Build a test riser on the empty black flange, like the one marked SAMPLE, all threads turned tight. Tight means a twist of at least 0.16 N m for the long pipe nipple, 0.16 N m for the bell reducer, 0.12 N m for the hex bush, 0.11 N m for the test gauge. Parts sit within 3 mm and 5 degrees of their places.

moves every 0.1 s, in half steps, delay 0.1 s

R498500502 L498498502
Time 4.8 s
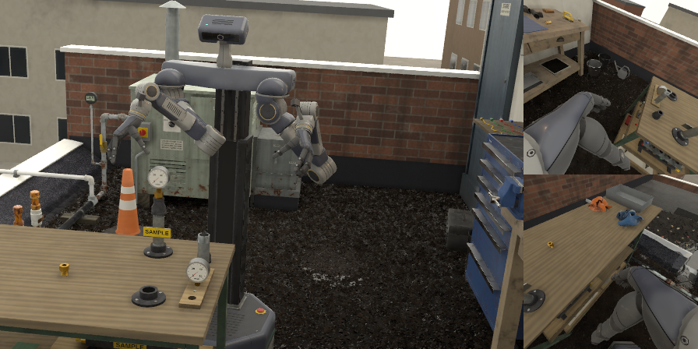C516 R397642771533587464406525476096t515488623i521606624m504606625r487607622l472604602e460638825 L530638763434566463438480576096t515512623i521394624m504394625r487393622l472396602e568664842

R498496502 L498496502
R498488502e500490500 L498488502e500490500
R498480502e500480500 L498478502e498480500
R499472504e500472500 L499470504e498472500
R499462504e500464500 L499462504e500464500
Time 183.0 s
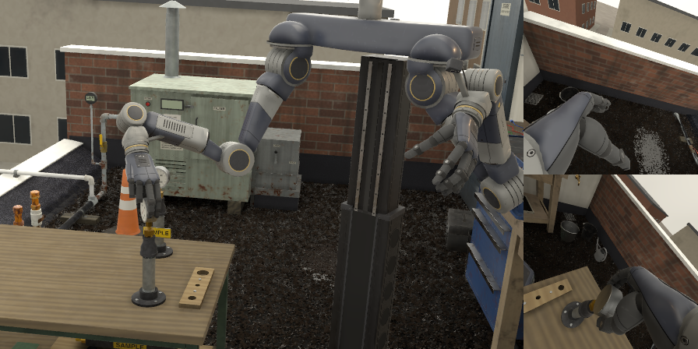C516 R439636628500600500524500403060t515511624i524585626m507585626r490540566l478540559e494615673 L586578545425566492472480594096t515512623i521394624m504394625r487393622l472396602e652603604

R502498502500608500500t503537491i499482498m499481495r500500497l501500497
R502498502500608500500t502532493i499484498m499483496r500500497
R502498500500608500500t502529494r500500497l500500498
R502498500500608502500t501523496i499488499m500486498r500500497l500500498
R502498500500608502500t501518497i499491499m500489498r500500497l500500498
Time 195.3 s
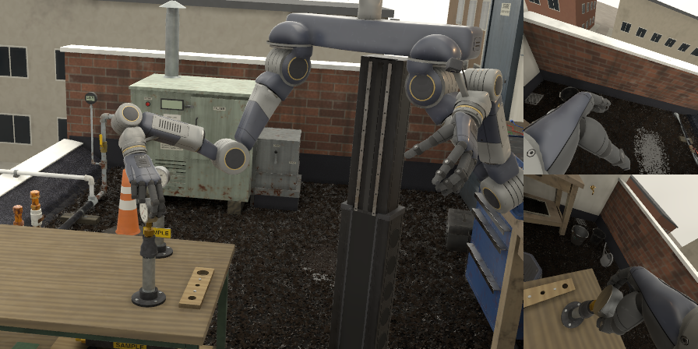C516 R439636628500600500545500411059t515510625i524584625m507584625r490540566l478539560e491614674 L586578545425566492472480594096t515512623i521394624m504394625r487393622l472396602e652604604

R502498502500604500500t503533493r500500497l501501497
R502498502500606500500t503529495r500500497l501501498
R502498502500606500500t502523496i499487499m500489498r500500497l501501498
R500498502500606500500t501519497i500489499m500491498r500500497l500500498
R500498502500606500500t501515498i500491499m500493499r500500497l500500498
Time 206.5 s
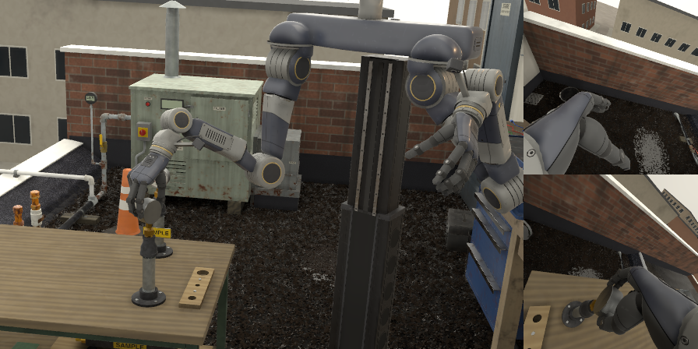C516 R439637628500600501429501430058t515511625i524585626m506583625r490541557l479541552e514623681 L587578545425566492472480594096t515512623i521394624m504394625r487393622l472396602e652603604

R502500502498608500500t501513499i499493500m500493499r499501499
R502500502500608500500t501518498i499490499m500490498r499502499
R500500502500608500500t501521497i499488499m499488498
R499500504500608500500
R499500504500608500500t501520497i499490499m499489498
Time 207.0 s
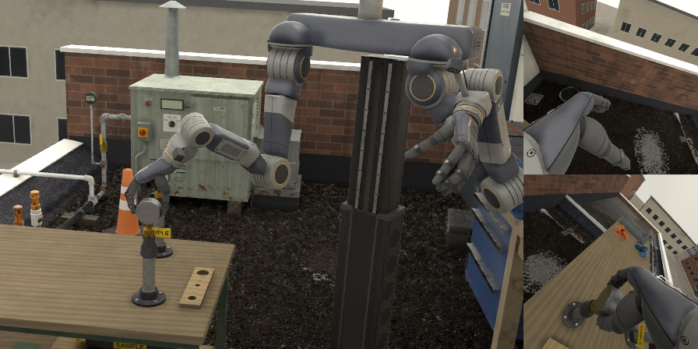C516 R439637628500600499403500524057t516511625i523584625m506583625r490543556l478542551e514621673 L586578545425566492472480594096t515512623i521394624m504394625r487393622l472396602e652603604

R499500504500604500500t500518497m500490498
R501498504500584500500t500517498i500491500m500491499
R501498504500558500500t500516499i500492500
R501498504500530500500t500515499m500492499
Rt500514499
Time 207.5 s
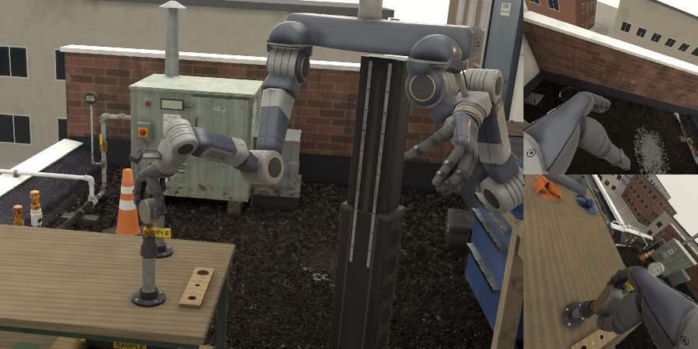C516 R439637628499600500439500579058t516511625i524584626m507583625r490543556l478542551e509613658 L586578545425566492472480594096t515512623i521394624m504394625r487393622l472396602e652603604

Rt500515498
Rt500517498
Rt500513499i499494500m499494499
Rt500504500i500498500m500498500
Rt500499500i500501500m500501500
R499500504500496500500t500498500i500502500m500502500
R500500502500488500500t500497500i500503500m500503500
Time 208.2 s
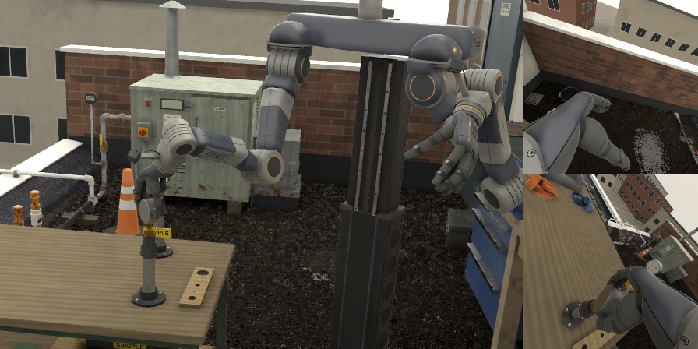C516 R439637628500600500438500578061t516509625i524586626m507585626r490543556l478542551e509613658 L587578545425566492472480594096t515512623i521394624m504394625r487393622l472396602e652603604

R500500502500472500500t500496500i500504500m500504500
R500500502500454500500t499493500i500506500m500507500r500498503l500499502
R499500504500428500500i500504500r501497504l501497503
R499498504500408500500r500498506l501498505
R501498504500400500500l500499503
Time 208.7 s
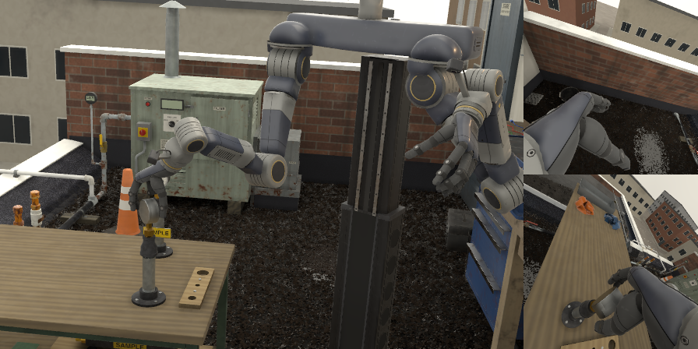C516 R439637628500600500406500535075t515502625i524592626m507592626r490540560l479539555e513620670 L587578545425566492472480594096t515512623i521394624m504394625r487393622l472396602e652603604

R502500502500398500500l500500502
R500500502500396500500m499500500r500500502l500500502
R499500504500396500500r500500502
R499500504498398500500r500500502
R498498502498398500500r500500502l501500502
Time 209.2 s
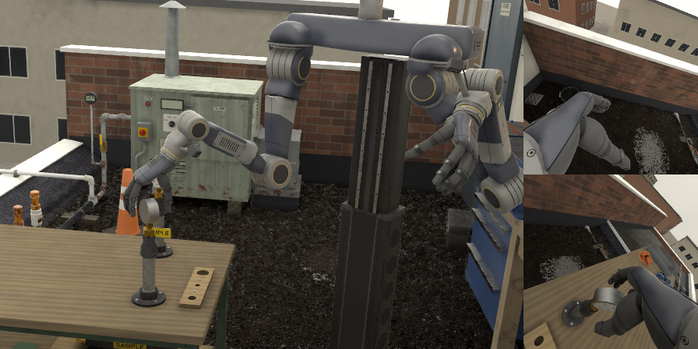C516 R440637628500600500418500442076t515501625i524592626m506592626r490540564l478539558e515623682 L587578546425566492472480594096t515512623i521394624m504394625r487393622l472396602e652603604

R498498502500396500500r500500502
R498500504500396500500
R499500504498396500500
R500498502498396500500
R500498502500396500500
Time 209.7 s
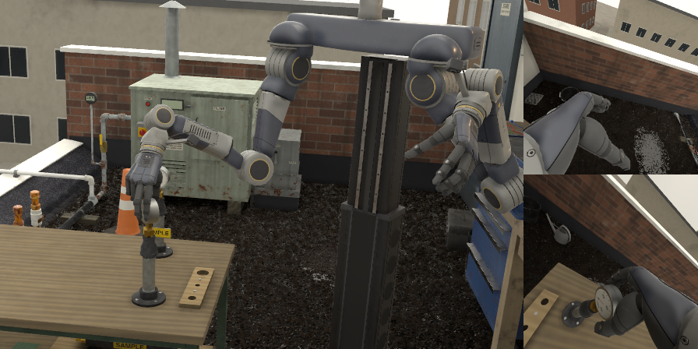C516 R439637628500600500503500400076t515501625i524592626m506592626r490540566l479539560e499618676 L586578545425566492472480594096t515512623i521394624m504394625r487393622l472396602e652603604

R502498502500400500500
R502498502500420500500
R499498504500444500500
R501498504500470500500
hold
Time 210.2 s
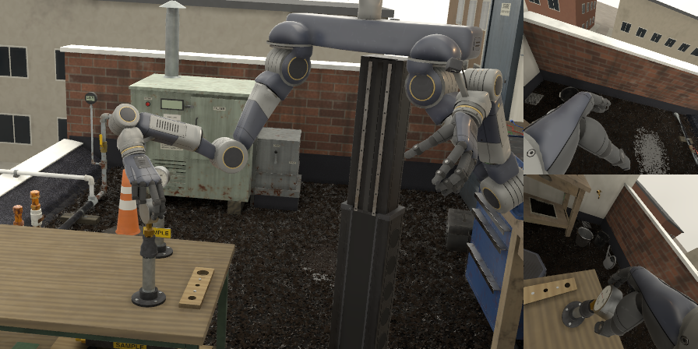C516 R439637628500600500563500422076t515501625i524592626m506592626r490540566l479539560e485610673 L586578545425566492472480594096t515512623i521394624m504394625r487393622l472396602e652603604

hold
hold
Rt500503500i499497500m500496500
R500500500t500511500i499489500m500489500
Rt500509500i499496500m500496499r500500499l500500499
R500500502500504502500t500501500i500499500m500498500r500499500l500499500
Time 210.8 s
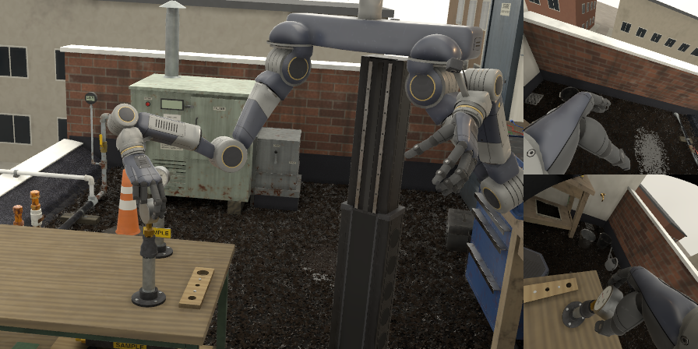C516 R439637628500600500563500422063t515507625i523586626m506585626r490540566l479539560e485610673 L586578546425566492472480594096t515512623i521394624m504394625r487393622l472396602e652603604

R501498504498516502500t500501500i500499500m500498500r500500501
R502498502498534500500t501517499i500490500m500489499r500500499l500500499
R502500502500566500500t502534494i499483498m500482496r500500497l501500497e550528502
R502500502500592500500t503540490i499480497m500479494
R502500502500604500500t502535492i499484498m500482496r500500497l501501497
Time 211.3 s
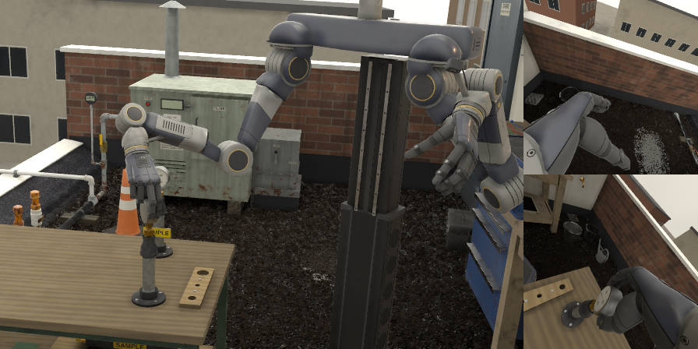C516 R439637628500600500529500404057t515511625i524583626m506583625r490540564l479539558e496616674 L586578546425566492472480594096t515512623i521394624m504394625r487393622l472396602e652603604

R502500502498606500500t502532493r500500497
R502500502498606500500t501525496i499487499m499485498l501501498
R502500502498606498500t501518497i499491499m499488498r500500497l500500498
R500500502498606498500t501513499i499493500m499491499l500500498
R500500502500606500500t501509499i499495500m500492499r500501497l500500498
